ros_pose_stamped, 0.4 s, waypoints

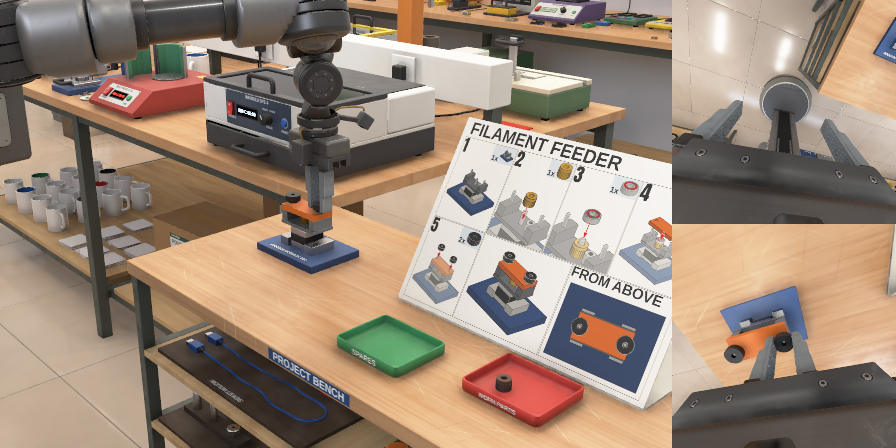R 565 -303 104, 0 0 -100, -16 -99 0, 23. L 373 105 333, 0 0 -100, 0 -100 0, 110. Base. Camera -421 -1260 596, 68 64 -36, 68 -73 -1
right_pose: {position: {x: 0.5651, y: -0.3029, z: 0.1041}, orientation: {x: 0.997, y: -0.083, z: 0.000, w: 0.001}}
right_gripper: {position: 0.0232}
left_pose: {position: {x: 0.3727, y: 0.1045, z: 0.3332}, orientation: {x: 1.000, y: 0.000, z: 0.000, w: 0.000}}
left_gripper: {position: 0.1100}
base: {forward: 0.0000, left: 0.0000, turn_left: 0.000}

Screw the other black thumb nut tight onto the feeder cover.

right_pose: {position: {x: 0.5653, y: -0.3031, z: 0.1030}, orientation: {x: 0.997, y: -0.083, z: 0.000, w: 0.001}}
right_gripper: {position: 0.0342}
left_pose: {position: {x: 0.3731, y: 0.1044, z: 0.3334}, orientation: {x: 1.000, y: 0.001, z: 0.000, w: 0.000}}
